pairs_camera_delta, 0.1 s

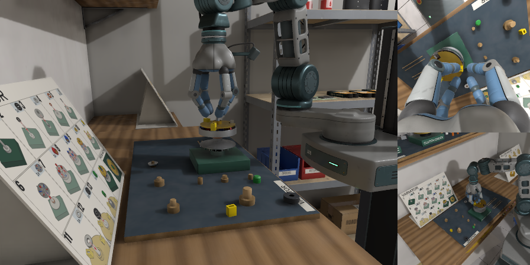R 39 -58 740, 2 97 23, -89 12 -44, 28, tips 0 -24 158, 23 0 158, 0 23 158, -23 0 157. Base. Camera 1154, -2 -97 -24

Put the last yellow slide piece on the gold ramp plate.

position x=+3 y=+15 z=-38 rotation rx=-0.1 ry=-5.3 rz=-1.3 grip=+1 thumb thumb_x=+0 thumb_y=+0 thumb_z=+0 index index_x=+0 index_y=+0 index_z=+0 middle middle_x=+0 middle_y=+0 middle_z=+0 ring ring_x=+0 ring_y=+0 ring_z=+0 | base forward=+0 left=+0 turn_left=+0.0
